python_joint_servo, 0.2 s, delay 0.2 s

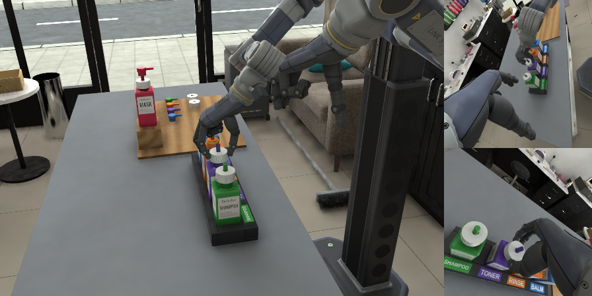R joints -32 60 -53 60 7 -99 82, 477 190 157, 0 1 -100, 98 -22 0, 35, tips 15 21 124, 24 70 125, 6 71 125, -10 43 56, -22 42 51. L joints 85 82 -54 78 110 -108 -59, 381 448 351, 0 0 -100, -48 87 0, 96, tips 15 12 123, 23 -106 124, 6 -106 125, -10 -40 66, -21 -39 60. Torso joints 647. Base. Camera 683 1043 627, -22 -86 -46, -96 26 -3
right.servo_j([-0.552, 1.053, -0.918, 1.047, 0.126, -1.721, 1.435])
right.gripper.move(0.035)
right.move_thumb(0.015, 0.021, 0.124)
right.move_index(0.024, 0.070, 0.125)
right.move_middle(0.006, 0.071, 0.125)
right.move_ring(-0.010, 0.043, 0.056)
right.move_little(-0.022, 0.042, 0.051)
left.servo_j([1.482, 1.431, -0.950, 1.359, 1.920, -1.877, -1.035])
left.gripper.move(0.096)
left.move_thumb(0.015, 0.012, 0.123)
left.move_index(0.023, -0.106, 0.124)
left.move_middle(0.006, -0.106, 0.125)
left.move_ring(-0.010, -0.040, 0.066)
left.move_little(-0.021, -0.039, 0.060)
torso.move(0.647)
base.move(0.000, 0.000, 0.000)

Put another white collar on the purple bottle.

right.servo_j([-0.381, 0.986, -0.974, 1.244, 0.225, -1.524, 1.063])
right.gripper.move(0.043)
right.move_thumb(0.014, 0.016, 0.124)
right.move_index(0.024, 0.075, 0.125)
right.move_middle(0.006, 0.076, 0.125)
right.move_little(-0.021, 0.041, 0.052)
left.servo_j([1.482, 1.432, -0.950, 1.359, 1.921, -1.877, -1.034])
left.move_middle(0.005, -0.106, 0.125)
left.move_little(-0.021, -0.039, 0.061)
